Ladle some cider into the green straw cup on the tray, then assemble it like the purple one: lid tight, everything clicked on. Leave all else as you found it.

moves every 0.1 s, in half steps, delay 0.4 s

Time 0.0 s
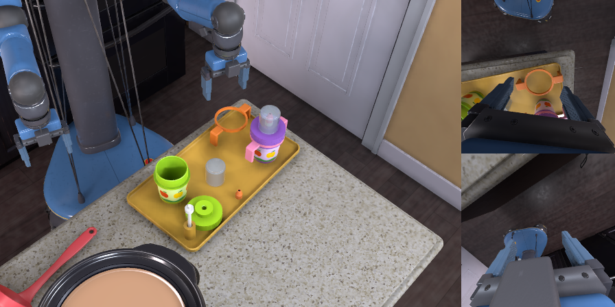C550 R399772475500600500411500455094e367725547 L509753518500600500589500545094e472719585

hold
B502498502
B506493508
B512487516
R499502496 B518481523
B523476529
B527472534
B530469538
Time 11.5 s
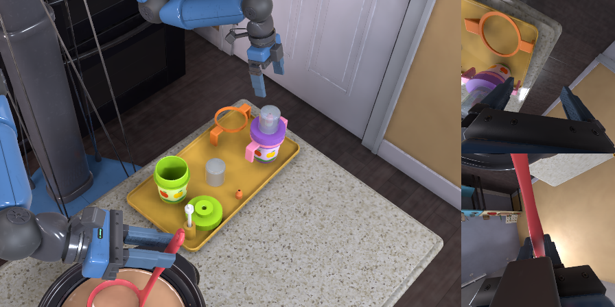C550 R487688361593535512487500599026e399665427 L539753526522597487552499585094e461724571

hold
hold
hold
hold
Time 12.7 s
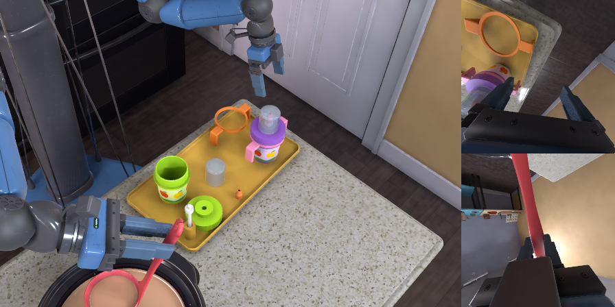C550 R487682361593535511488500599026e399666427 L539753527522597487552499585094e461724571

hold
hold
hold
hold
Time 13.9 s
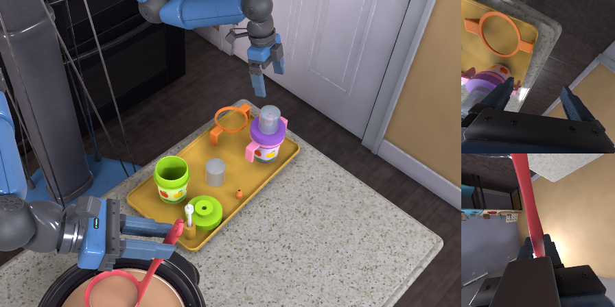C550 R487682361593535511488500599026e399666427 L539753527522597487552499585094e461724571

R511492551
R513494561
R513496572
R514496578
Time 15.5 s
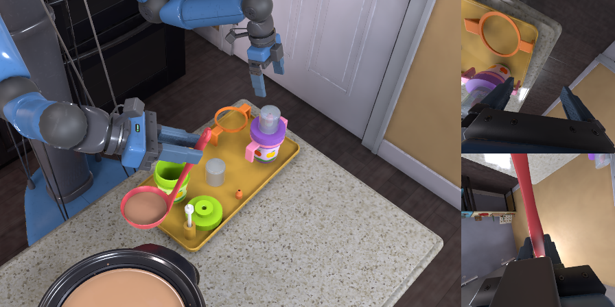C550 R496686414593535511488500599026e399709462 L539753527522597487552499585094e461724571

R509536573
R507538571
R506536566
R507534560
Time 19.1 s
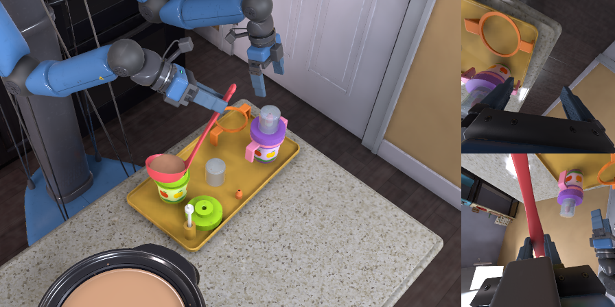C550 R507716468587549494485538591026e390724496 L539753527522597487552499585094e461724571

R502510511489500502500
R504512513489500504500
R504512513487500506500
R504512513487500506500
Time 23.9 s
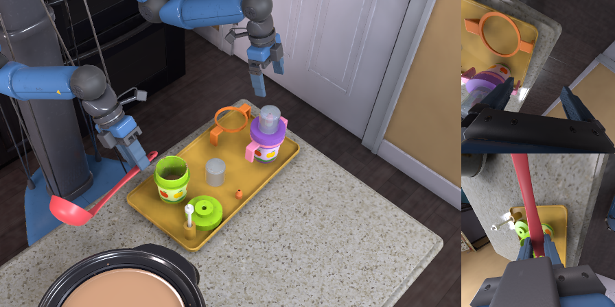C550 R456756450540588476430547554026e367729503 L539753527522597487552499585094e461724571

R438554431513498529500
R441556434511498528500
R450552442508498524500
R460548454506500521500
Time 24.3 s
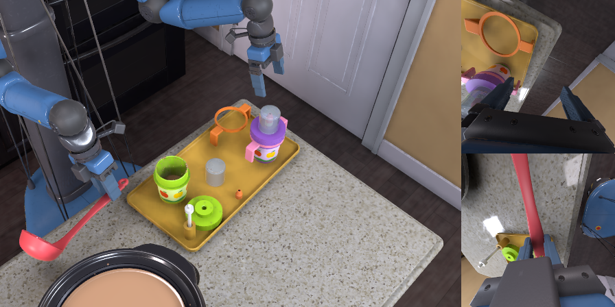C550 R440766436523597489422525557026e372728496 L539753527522597487552499585094e461724571

R475540471503500515500
R488530486
R496518497
R500510500500500500524
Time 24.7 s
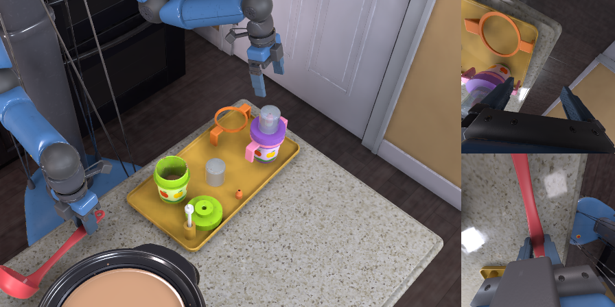C550 R428779422505600499418505557026e378725486 L539753526522597487552499585094e461724571

hold
R500502500
hold
hold
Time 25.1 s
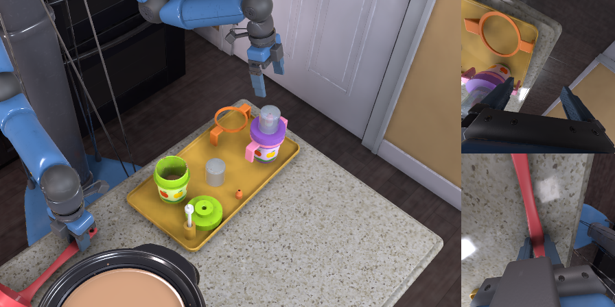C550 R425785419500600500418500557026e378725484 L539753527522597487552499585094e461724571

hold
hold
hold
R500494500 L498502500500492502500
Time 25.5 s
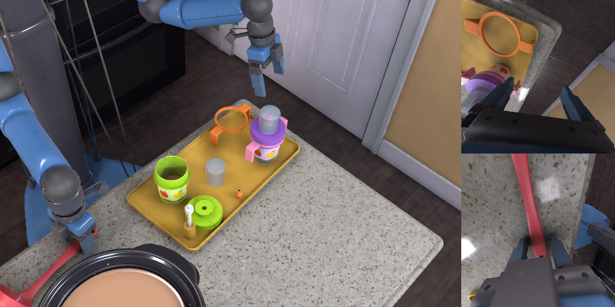C550 R426785419500600500418500557050e378725484 L539753527522597487552499585094e461724571

R500488500 L494506499499480504500
R500480500 L488512500499466506500
R500476500 L484518501499456508460
R500480500 L482520501498448510460
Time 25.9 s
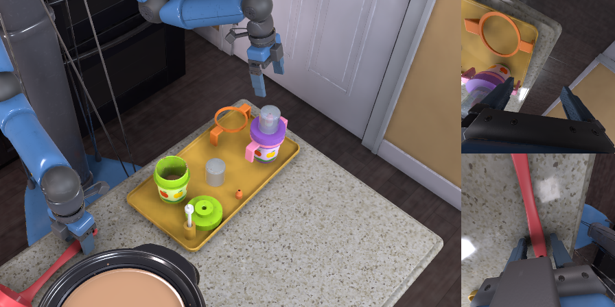C550 R426785419500600500418500557050e378725484 L539753527522597487552499585094e461724571

R500486500 L480520498498444512460
L480520498498446512500
L480520498498446510460
L480522498498444510500
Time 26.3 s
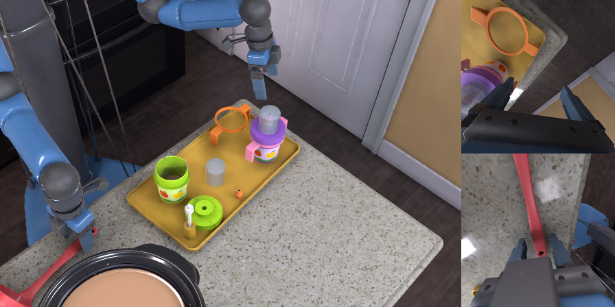C550 R426781419500600500418500557050e379725484 L536756527520598493525502597094e460724570

L478522498496444511500
L478520498496444511500
L480518498498446512500
L480518498498446512500
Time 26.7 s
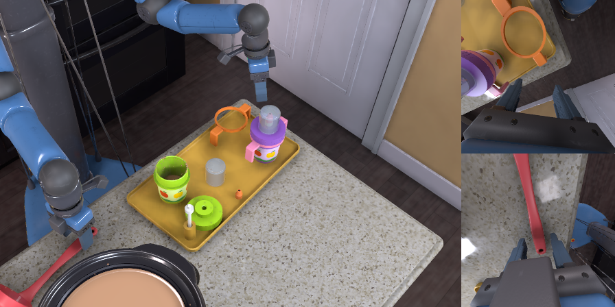C550 R426780419500600500418500557050e379725484 L533760526514599498487504599055e460724569

L482518497498450510500
L486514497499464506500
L490508498497478504500
L494504501498488502500
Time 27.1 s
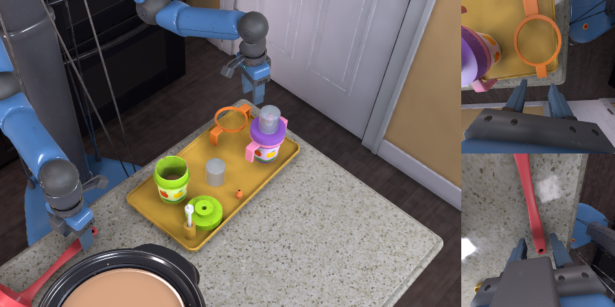C550 R426780419500600500418500557050e379725484 L527766526505600500442502582044e460724569

hold
hold
hold
L502512500
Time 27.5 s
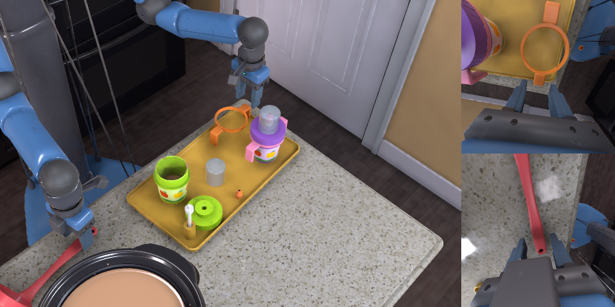C550 R426780419500600500418500557050e379725484 L525768525500600500425501566044e459724569

L502524500
L500534500502502500500
L500538500
L500530500
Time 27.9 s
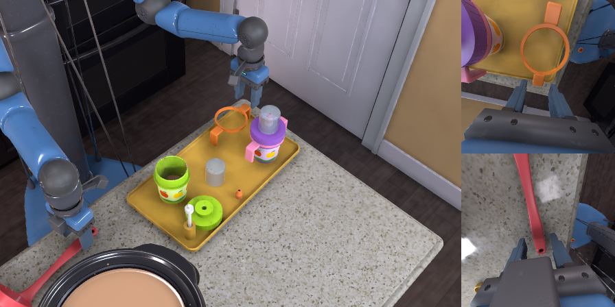C550 R426780419500600500418500557050e379725484 L525769525500600499423501564044e459725569

L500520500
L500510500
hold
hold
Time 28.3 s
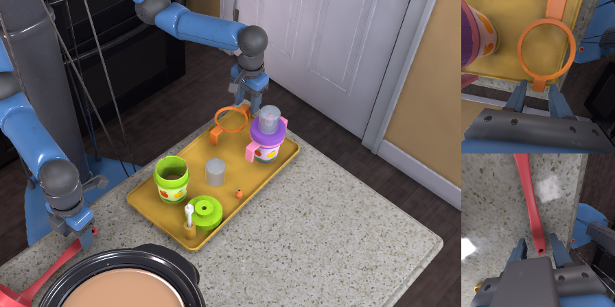C550 R426780419500600500418500557050e379725484 L525776525500600500424500565044e459725569

L500500500500500500468
hold
hold
hold
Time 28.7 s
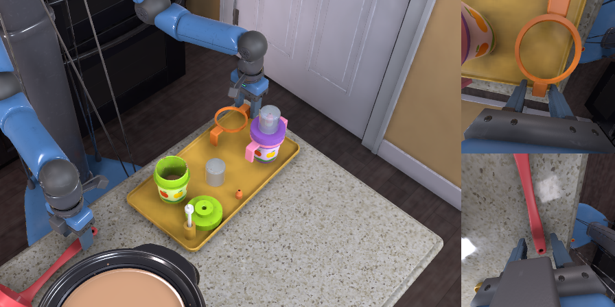C550 R426780419500600500418500557050e379725484 L525778525500600500424500565044e459725570

hold
hold
hold
hold
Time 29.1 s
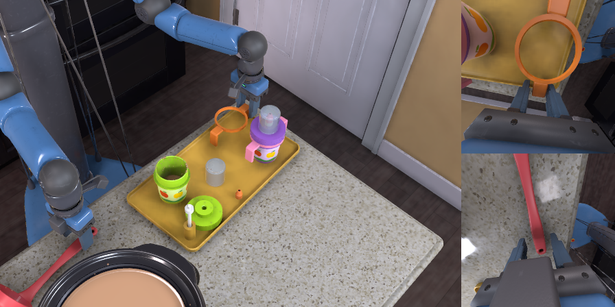C550 R426780419500600500418500557050e379725484 L525779525500600500424500565024e459725570

L498492500
L496484497498498502500
L485472483495494503500
L471460468495490505500
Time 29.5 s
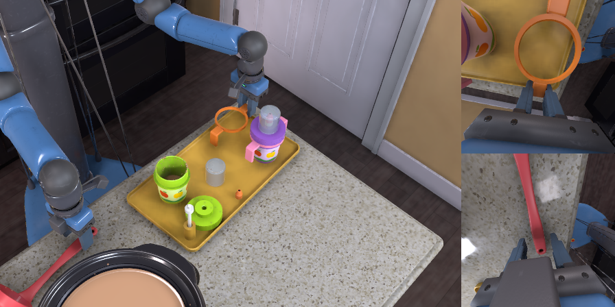C550 R426780419500600500418500557050e379725484 L525779525500600500424500565023e459725570

L459456450491482506500
L449454434486474508500
L445456427484468507500
L443462422482462507500
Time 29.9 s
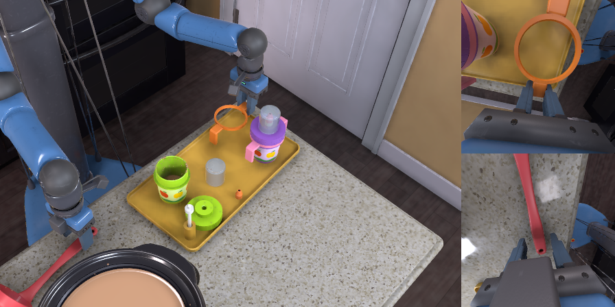C550 R426780419500600500418500557050e379725484 L523775524499600499423500563023e458725569

L444468420482458507500
L444472420484458507500
L439478424491458506500
L437484425497458506500
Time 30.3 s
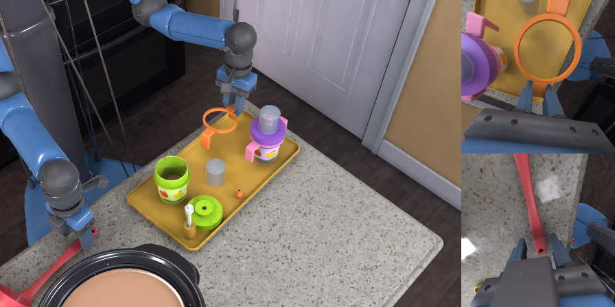C550 R426780419500600500418500557050e379725484 L511764508496599487410502544023e455725567

L434492431506464503500
L431498436514470503500
L429502444520476502500
L429506454526484501500
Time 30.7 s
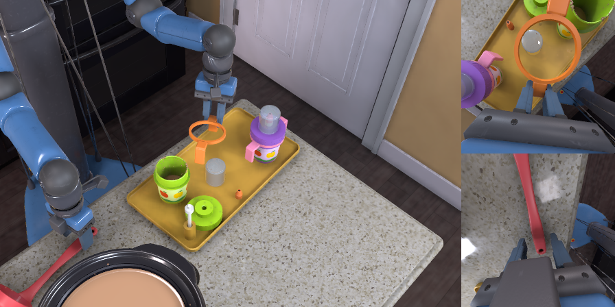C550 R426780419500600500418500557050e379725484 L498759491497597478401500513023e452725563

L447506470524492500500
L466504484516496501500
L485502495
hold
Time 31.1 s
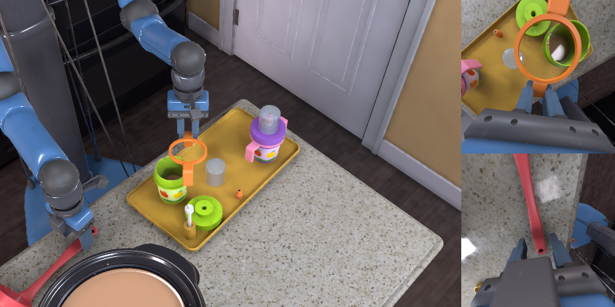C550 R426780419500600500418500557050e379725484 L482759477500599490400499492023e450721551

L500500502500500500500
hold
hold
L500504500
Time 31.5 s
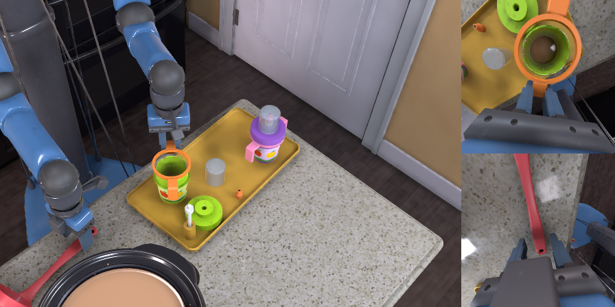C550 R426780419500600500418500557050e379725484 L476760473500600500401500489023e450719547

L500510500
L500516500
L502520502
L500524502
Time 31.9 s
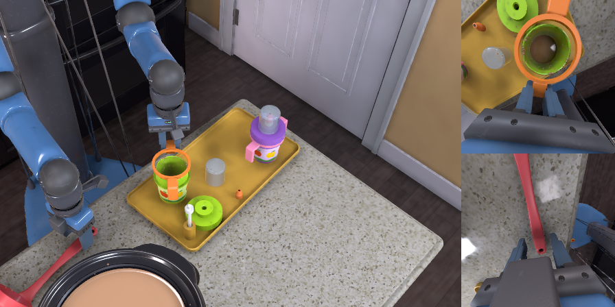C550 R426780419500600500418500557050e379725484 L476760474500600500401500489023e450719547

L500526500
L500522500
L500516500500500500521
L500508500
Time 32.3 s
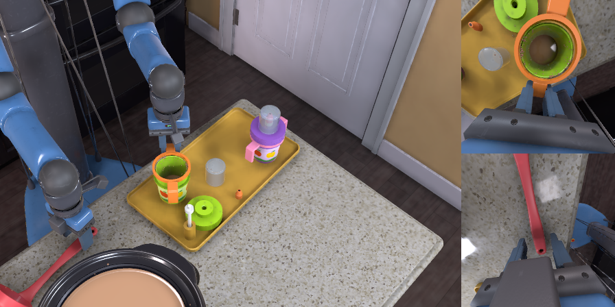C550 R426780419500600500418500557050e379725484 L476764474500600500401500489023e449720548

L500502500
hold
hold
hold
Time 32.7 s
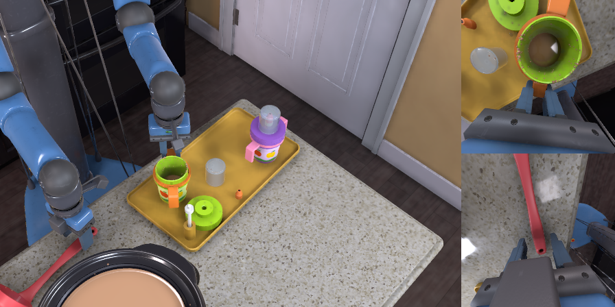C550 R426780419500600500418500557050e379725484 L476768474500600501401500489023e449720548

hold
hold
hold
hold
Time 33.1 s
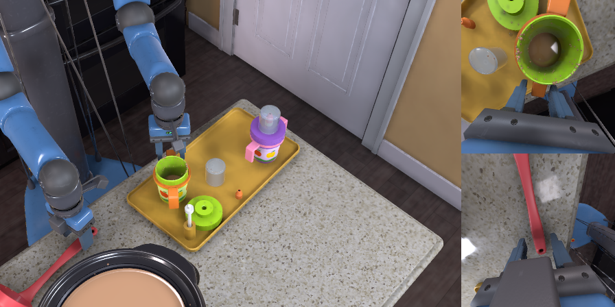C550 R426780419500600500418500557050e379725484 L476769474500600501401500489044e449720548

L500490500
L500478500
L503460496496500501500
L510446490492500501500
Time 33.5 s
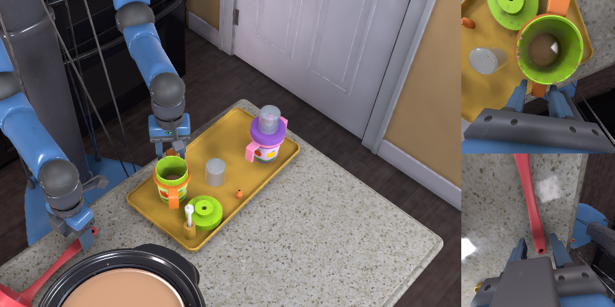C550 R426780419500600500418500557050e379725484 L476769474500600501401500489044e449720548

L527442475486502501500
L544446459482502501520
L559458448482500499500
L566476439486500497500
